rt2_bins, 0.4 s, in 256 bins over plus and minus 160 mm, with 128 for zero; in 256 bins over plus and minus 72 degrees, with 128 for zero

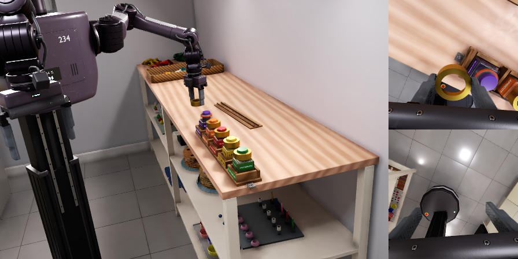R 464 -216 360, 0 0 -100, 0 -100 0, 110. L 46 638 141, 0 1 -100, 99 -12 0, 57. Base. Camera 1210 -482 639, -68 63 -36, 71 70 -10

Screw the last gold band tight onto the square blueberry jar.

0 128 128 128 128 128 128 0 178 113 121 128 127 153 146 128 128 128
